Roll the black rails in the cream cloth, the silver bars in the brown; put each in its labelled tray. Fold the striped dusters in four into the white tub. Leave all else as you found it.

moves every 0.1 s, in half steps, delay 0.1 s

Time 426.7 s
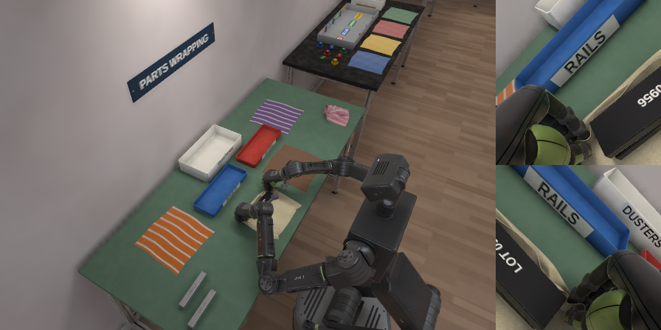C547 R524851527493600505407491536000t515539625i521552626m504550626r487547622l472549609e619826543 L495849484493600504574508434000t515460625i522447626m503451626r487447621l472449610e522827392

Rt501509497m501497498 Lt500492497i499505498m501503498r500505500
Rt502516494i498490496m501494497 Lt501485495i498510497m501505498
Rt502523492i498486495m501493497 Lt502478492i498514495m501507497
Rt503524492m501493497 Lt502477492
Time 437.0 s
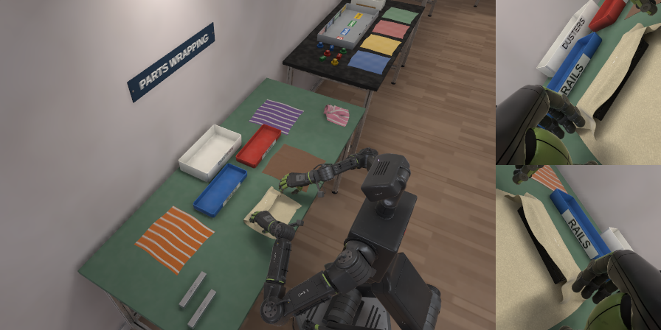C547 R548843517470594516405470495042t515518624i521575625m504575625r487576622l472577609e648820552 L514842469472594520539530413042t515481625i521425625m505425625r487425622l473422609e524823364

R509496485500468484500 L517496494484530493500
R511496484500470484500 L520496497486532492500
R511494484500470484500 L520496497486532492500
R509494485501468483500 L518496496486530492500
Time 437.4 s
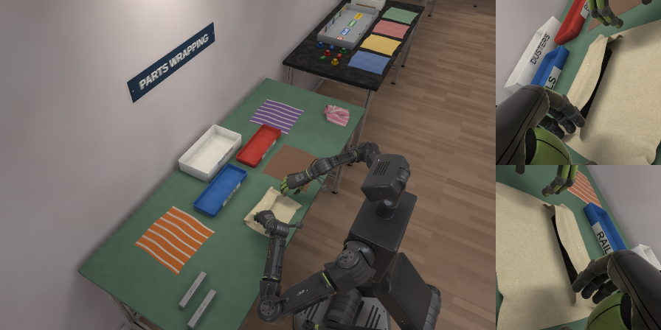C547 R550843514479597510405482472042t515518624i521575625m504575625r487576622l472577609e647813555 L518841468481597514518518403042t515481625i521425625m505425625r487425622l473422609e521817364

R509498485501468483500 L520496495486530492500
R510498482501468486500 L520496495487532494500
R512498481500468488500 L520498495490532495500
R513502483498468489500 L523502495491532494500
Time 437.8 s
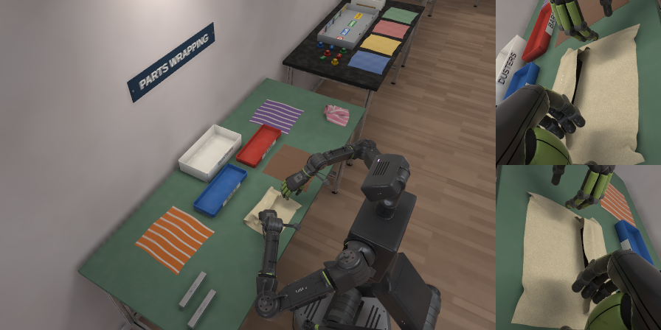C547 R553843509489599507415494447042t515518624i521575625m504575625r487576622l472577609e642809556 L523841467489599507492506401042t515481625i521425625m505425625r487425622l473422609e518812366

R513504483496466490500 L523506495493534493500
R514508480496466490500 L520508495493534493500
R511512479499466491500 L522512494493534493500e494492513
R512514481499468491500 L523514495494534494500e496498516
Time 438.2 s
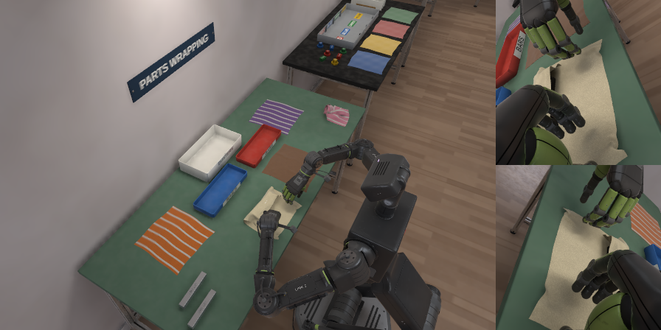C547 R555845506495600503429498429042t515518624i521575625m504575625r487576622l472577609e640809556 L528843466495600504470502405042t515481625i521425625m505425625r487425622l473422609e517811368

R512514481496468490500 L520514495494532494500
R509512485498474492500 L518512496494526494500
R507506489500482496500 L512508497496518498500
R503502493 L506502499497508499500
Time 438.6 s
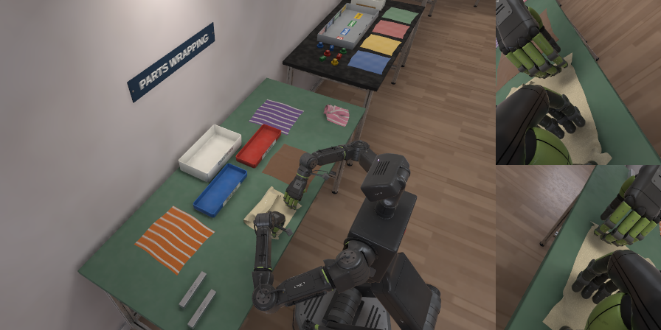C547 R557848502500600501446501416042t515518624i521575625m504575625r487576622l472577609e635810555 L532846465500600500450500414042t515481625i521425625m505425625r487425622l473422609e517812371

hold
R502498499
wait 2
R501502497 L503502501
R498506497 L504504502
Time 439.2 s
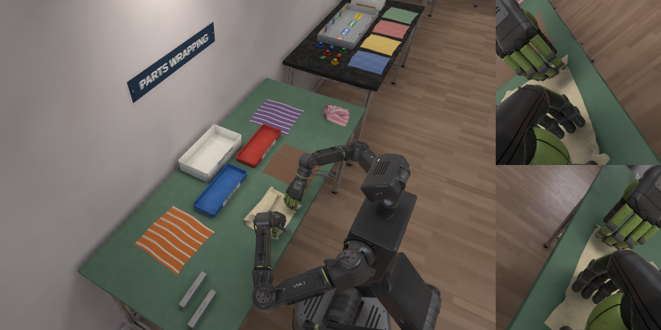C547 R558848502501600501448501415042t515518624i521575625m504575625r487576622l472577609e634811555 L532846465500600499448499415042t515481625i521425625m505425625r487425622l473422609e516812372

R497508495 L505508504
R495510496502498499500 L505510504
R496508498 L504510502
R498504497500500500500 L503506501
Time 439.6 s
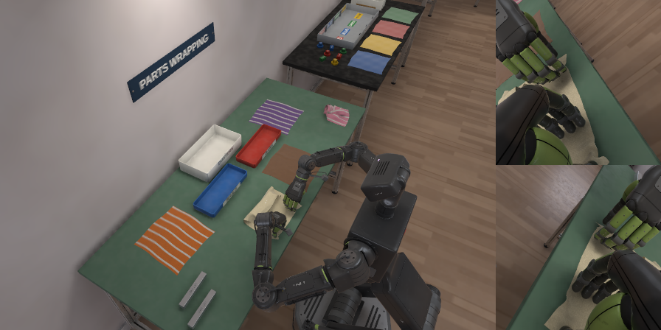C547 R557850501501600501448502414042t515518624i521575625m504575625r487576622l472577609e633812554 L533848466500600499448499415042t515481625i521425625m505425625r487425622l473422609e517813373

L503502501
hold
hold
hold
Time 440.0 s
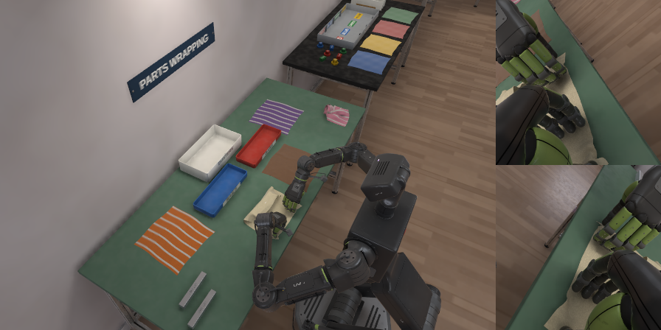C547 R556851501501600501448502414042t515518624i521575625m504575625r487576622l472577609e632812554 L533849466500600499448499415042t515481625i521425625m505425625r487425622l473422609e517814373

R502500499
R502502499 L502502499
R502504499 L502504499
R502504499 L502504499
R502504499 L502504499
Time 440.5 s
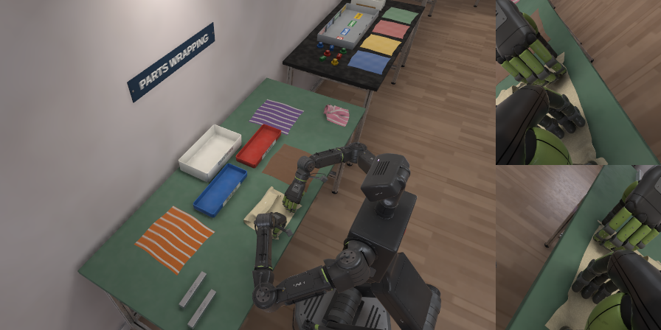C547 R556852501501600501448501414042t515518624i521575625m504575625r487576622l472577609e633812554 L533850466500600499448499415041t515481625i521425625m505425625r487425622l473422609e517814373

R502506499 L501506497m499500500
hold
Ri501501501
R501504502
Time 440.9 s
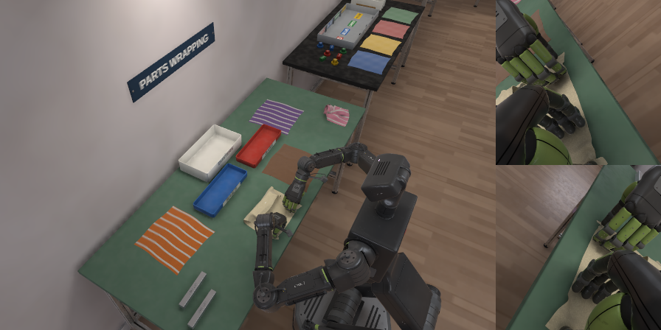C547 R556852501500600501448501415041t515518624i521575625m504575625r487576622l472577609e633813554 L533850466500600500448500415041t515481625i521425625m504425625r487425622l473422609e517814373

hold
Lm500500501
Rm501500500
hold
Rt500504500i500495500m500495500r500495500l500494500 Lt500495500i500504501m500505501r500505500l500505500
R501504497 L500504500500500500500i500504500m500505500
R501504495500500500500t500504500i500494500r500495500l500494500 L503506501t500495500i500505500m500505500r500505500l500505500
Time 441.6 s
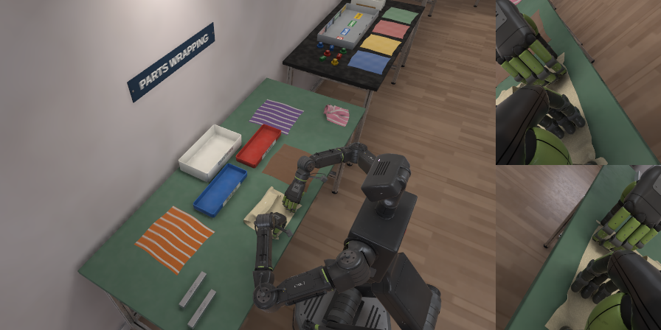C547 R556852501501600501448501415040t515519624i521575626m505574625r487575622l472576609e633813554 L533850466500600500448500415040t515481625i521426625m504426625r487425622l473423609e517814373

R500506496t500503500i500494500m500495500r500495500l500495500 L504506502502500499500t500495500i500506500m500506500r500505500l500505500
R500504496500500500500t500503500i500494500m500495500r500495500l500495500 L504504502m500505500r500505500l500505500
R500504496498500501500t500503500i500494500m500495500r500495500l500495500 L504504502502500499500t500494500i500506500m500505500r500505500l500505500
R501506497t500504500i500494500m500495500r500495500l500495500 L505504504t500494500i500507500m500505500r500505500l500505500
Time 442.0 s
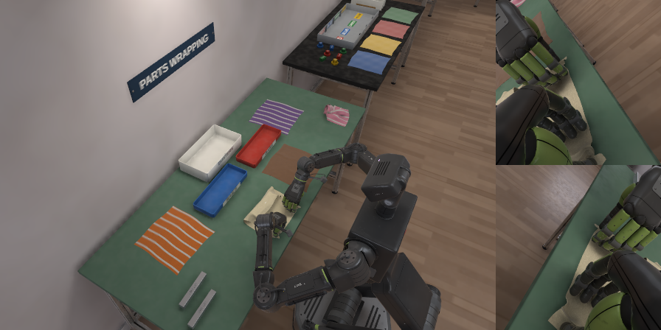C547 R556852500500600500448500415030t515523624i521569626m504568625r487568622l472569609e632813554 L534850467501600501448501415029t515477625i521431626m504433625r487433622l473430609e517815373

R501506497i500494500m500495500r500495500l500495500 L505504504502500499500t500494500i500507500m500505500r500505500l500505500
R500504496498500501500t500504500i500494500m500495500r500495500l501495500 L505504504503500498500t500493500i500507500m500505500r500505500l500505500
R500504496t500504500i500493500m500495500r500495500l501495500 L505504504t500493500i500507500m500506500r500505500l500505500
R500504496498500501500t500504500i500493499m500495500r500495500l500495500 L505504504503500498500t500492499i500507499m500505500r500505500l500505500
